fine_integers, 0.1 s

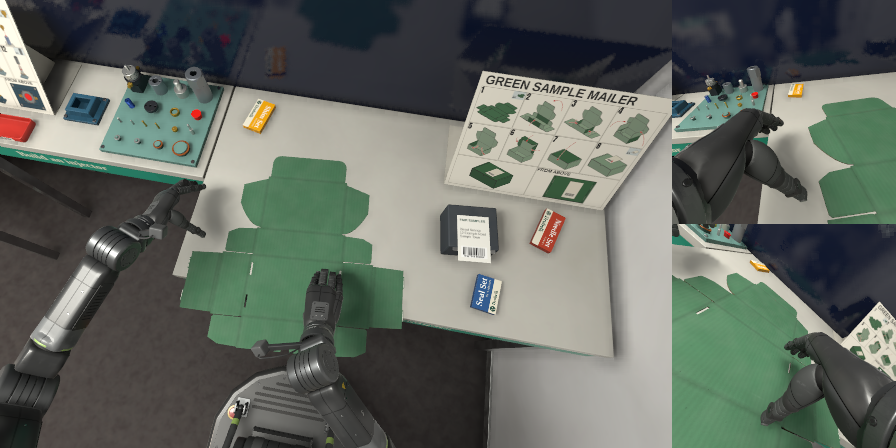R 440 -72 854, 20 2 -98, 98 8 20, 96, tips 15 -12 123, 21 106 124, 4 106 125, -13 107 122, -28 104 102. L 599 249 881, 26 -47 -84, -95 -27 -15, 96, tips 15 12 123, 21 -106 124, 4 -106 125, -13 -107 122, -28 -104 102. Base. Camera 328 -133 1715, 33 6 -94, 18 -98 0
44037,-7208,85391,20350,22032,2195,9600,1505,-1225,12300,2106,10599,12411,418,10610,12503,-1253,10672,12161,-2814,10439,10221,59933,24872,88053,22136,-17485,7653,9600,1505,1215,12303,2105,-10598,12411,409,-10636,12548,-1252,-10688,12155,-2813,-10440,10220,0,0,0

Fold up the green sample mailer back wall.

42046,-3020,85314,19971,21621,2901,9600,1492,-1200,12307,2112,10562,12425,384,10551,12538,-1256,10666,12164,-2816,10434,10224,63057,25149,88270,21642,-16455,9696,9600,1507,1198,12309,2108,-10567,12423,410,-10644,12549,-1253,-10687,12155,-2813,-10439,10221,3,-8,-1
